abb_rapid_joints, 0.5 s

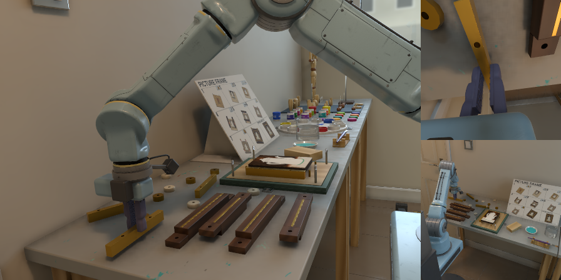R joints -15 45 11 87 -25 58 -75, 597 221 34, 0 1 -100, -100 1 0, 10. Torso joints 397. Base. Camera 203 691 304, 44 -87 -20, -90 -43 -7
MoveAbsJ [-15.2,45.1,11.4,86.7,-25.5,57.7,-74.9], vmax, fine, tool0;
g_MoveTo 10.5;
Set_torso [397.4];
Set_base [0.0,0.0,0.0];

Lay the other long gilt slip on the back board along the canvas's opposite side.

MoveAbsJ [-9.5,35.0,11.2,93.5,-24.3,61.4,-77.2], vmax, fine, tool0;
g_MoveTo 0.0;
Set_base [0.0,-0.2,0.0];
